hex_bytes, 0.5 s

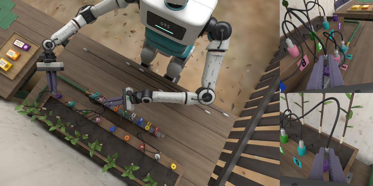R -520 873 229, 0 42 -91, -100 0 0, 11. L -208 938 170, -90 42 -7, -8 0 100, 11. Base. Camera 1040, -2 97 24, 100 2 0

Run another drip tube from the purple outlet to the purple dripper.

7BA7FF855800800800FF27BD7FD853800800800FF1800800800
